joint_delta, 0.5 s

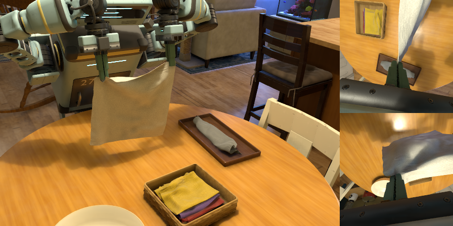R joints 159 30 -90 90 107 -100 -119, 533 -143 335, 27 0 -96, -1 100 0, 2. L joints 158 23 -87 86 106 -101 -26, 532 96 342, 26 -1 -96, -96 1 -26, 2. Torso joints 294. Base. Camera 1450 -469 717, -75 47 -47, 51 86 5

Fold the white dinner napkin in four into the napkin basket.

R476508491521458535506501 L487494492488464520485501 B500500500
